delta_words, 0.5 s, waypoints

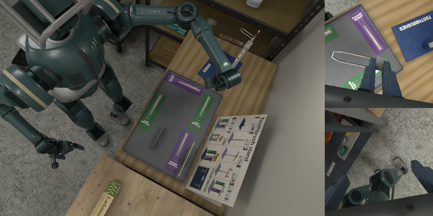R -402 1246 187, 33 94 -1, -88 30 -38, 110. L 281 898 468, -9 91 41, 96 -3 29, 12. Base. Camera 2002, 6 94 35, 100 -7 0

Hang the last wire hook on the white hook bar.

R right 0 L right 82 up 56 away 80 tipaway 6 cw 38 close 12 B500500500
